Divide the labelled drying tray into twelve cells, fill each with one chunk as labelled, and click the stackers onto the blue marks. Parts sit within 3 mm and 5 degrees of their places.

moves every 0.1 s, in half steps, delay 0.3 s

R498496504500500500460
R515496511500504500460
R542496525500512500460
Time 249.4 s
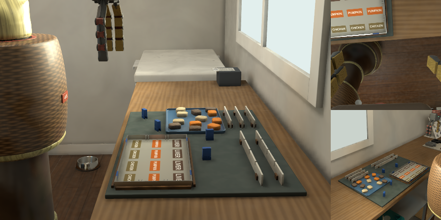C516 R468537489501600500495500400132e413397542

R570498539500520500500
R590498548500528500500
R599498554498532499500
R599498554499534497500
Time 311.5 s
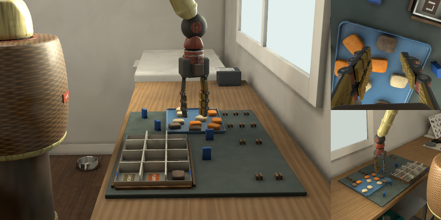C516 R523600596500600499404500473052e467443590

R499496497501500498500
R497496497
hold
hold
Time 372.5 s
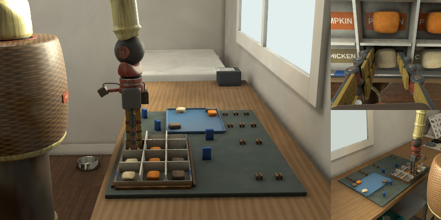C516 R476611540501600499505499400039e455440548

hold
hold
R499468502500502500508
R503440508500506500500
R521440533500516500500
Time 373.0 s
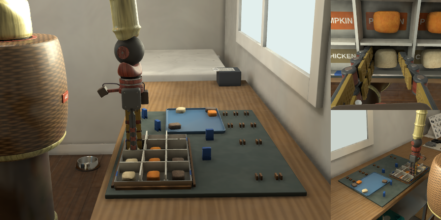C516 R476611541501600499505499400045e455440549

R535460561499530502500
R547480577499536502500
R552492581500538500500
R550498581502538501500
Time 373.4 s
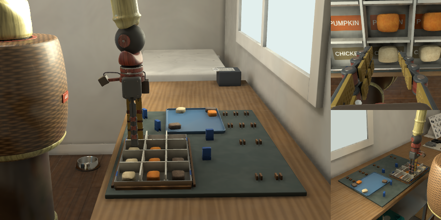C516 R478602543502600500499500400047e452433552

R546498579503538499500
R546496579503538499500
R546498579501538498500
R550496581501540498500
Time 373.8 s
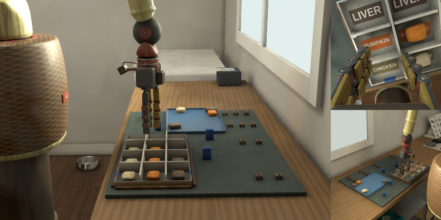C516 R488600560500600499472499404053e456432566

R548498580503540499500
R549498578503538499500
R547498577503538499500
R547496577503538499500
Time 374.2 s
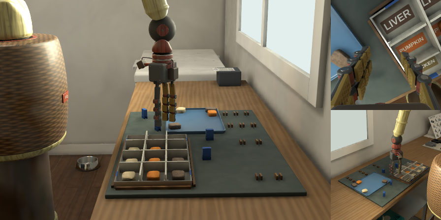C516 R499600577500600499446499416053e459435578

R545496576501538498500
R547496577501538498500
R549498578503538499500
R549498578503538499500
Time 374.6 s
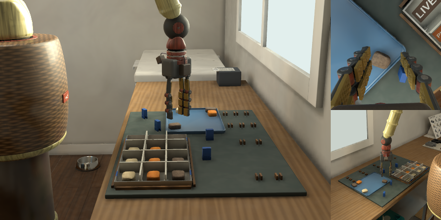C516 R511600597500600500422500437053e463439592

R547496577501538498500
R547496577501538498500
R547496577501538498500
R548496575501538498500
